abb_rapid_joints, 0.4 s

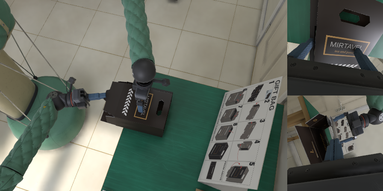R joints 49 47 -102 126 -56 -69 -160, 606 -63 883, 93 35 3, 0 -9 100, 1. L joints 68 24 -80 93 71 -87 -113, 782 -30 890, 0 -8 -100, 1 -100 8, 110. Torso joints 740. Base. Camera 946 -470 1969, -14 38 -91, 96 27 -4
T_ROB_R: MoveAbsJ [49.5,47.0,-101.8,126.0,-56.2,-68.9,-159.7], vmax, fine, tool0;
T_ROB_R: g_MoveTo 0.5;
T_ROB_L: MoveAbsJ [68.0,24.4,-80.2,93.0,71.5,-86.6,-113.1], vmax, fine, tool0;
T_ROB_L: g_MoveTo 110.0;
Set_torso [740.1];
Set_base [0.0,0.0,0.0];

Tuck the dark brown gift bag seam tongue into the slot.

T_ROB_R: MoveAbsJ [49.3,47.1,-101.5,126.1,-56.7,-68.9,-158.8], vmax, fine, tool0;
T_ROB_R: g_MoveTo 0.0;
T_ROB_L: MoveAbsJ [67.9,25.0,-79.3,94.1,72.2,-86.3,-113.0], vmax, fine, tool0;
T_ROB_L: g_MoveTo 70.0;
